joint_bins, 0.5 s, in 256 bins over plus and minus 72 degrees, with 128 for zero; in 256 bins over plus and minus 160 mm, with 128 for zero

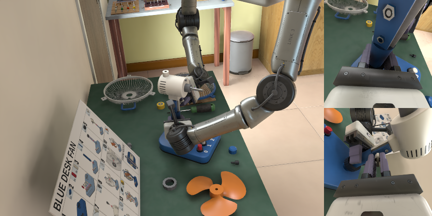R joints -16 25 -53 99 -120 -35 -123, 283 -47 158, 89 46 0, 15 -29 94, 14. L joints 24 14 -64 60 -66 71 -114, 321 -29 93, -52 -81 -27, -84 54 0, 34. Torso joints 568. Base. Camera 898 770 812, -45 -70 -55, -80 59 -9

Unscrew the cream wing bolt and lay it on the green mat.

126 127 131 128 124 130 113 1 128 128 128 128 128 128 128 0 128 128 128 128
